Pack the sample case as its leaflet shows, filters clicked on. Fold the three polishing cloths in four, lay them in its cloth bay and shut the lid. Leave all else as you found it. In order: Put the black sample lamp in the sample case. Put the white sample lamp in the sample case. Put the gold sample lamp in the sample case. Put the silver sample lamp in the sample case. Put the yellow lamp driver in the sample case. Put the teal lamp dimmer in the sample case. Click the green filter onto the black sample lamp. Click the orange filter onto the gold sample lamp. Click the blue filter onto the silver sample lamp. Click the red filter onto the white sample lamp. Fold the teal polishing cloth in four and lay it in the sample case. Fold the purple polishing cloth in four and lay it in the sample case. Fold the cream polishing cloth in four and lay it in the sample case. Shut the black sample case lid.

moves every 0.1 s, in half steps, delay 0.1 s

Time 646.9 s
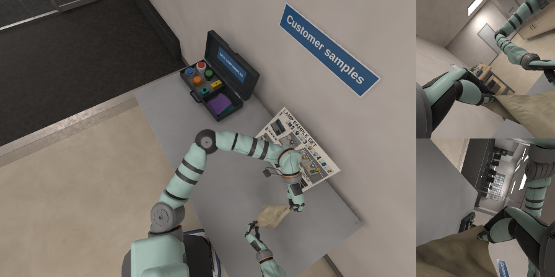C564 R548739264533553578415482549000t512535605i514543605m503540606e556690151 L578701276511593464471537588000t512467605i519461604m507459606e499665328

R487476491482514514500 L513508495508500503500
R487476491484514514500 L513508495508498503500
R487478489485514512500 L513510495508498501500
R487478489483514512500 L511512495506500501500
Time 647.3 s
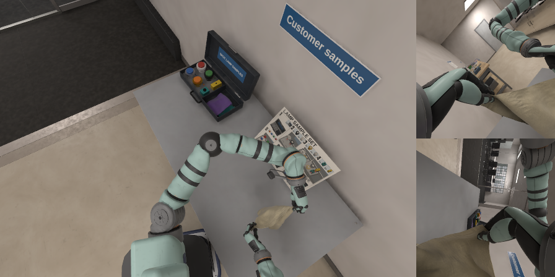C564 R546735262535565567422480560000t512535605i514543605m503540606e554678153 L582703276510595469470532590000t512467605i519461604m507459606e502664325

R489478491483514512500 L511514495506500501500
R489478493485514512500 L511514495508500501500
R491478493484514514500 L509514495508498503500
R491480491482514514500 L507512493506498503500
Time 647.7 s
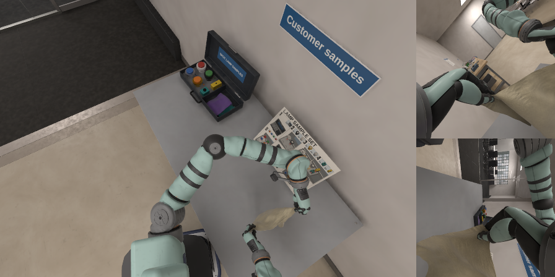C564 R543731260534576555431481570000t512535605i514543605m503540606e549664157 L585707275509596474470527591000t512467605i519461604m507459606e506665323

R491482493483514512500 L507512493506500501500
R493482493485514512500 L505514492508500501500
R493482493485514512500 L505514490508498503500
R493484493483514512500 L507514491508498503500
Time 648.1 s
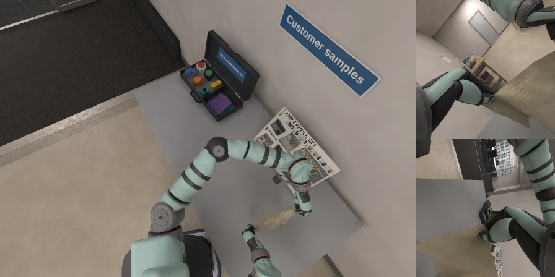C564 R542728258531586541441484579000t512535605i514543605m503540606e540650163 L586711274507597479469522592000t512467605i519461604m507459606e508665321

R495484493482514514500 L505514492508500501500
R497484492482514514500 L505516492506500501500
R497484494485514512500 L505516492506498501500
R497484494485514512500 L503516492508498503500
